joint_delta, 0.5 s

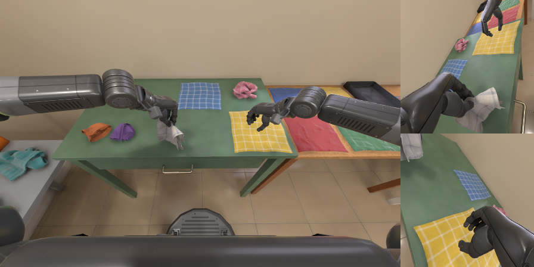R joints 90 65 -100 112 74 -43 18, 466 -237 953, 1 1 -100, 82 57 1, 32, tips 15 24 124, 21 70 125, 4 70 126, -13 71 122, -28 72 109. L joints 105 50 -107 121 73 -49 37, 429 111 1015, 0 0 -100, -75 66 0, 0, tips 15 -38 125, 23 -50 126, 5 -51 126, -13 -47 122, -28 -49 109. Torso joints 331. Base. Head 0 52. Camera 75 -1 1414, 60 0 -80, 0 -100 0

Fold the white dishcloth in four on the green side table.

R500500500500499500500501t500500500i500500500m500500500r500500500l500500500 L501560502574392406704500t504469485i496515493m500510495r500499500l500499500 B500500500
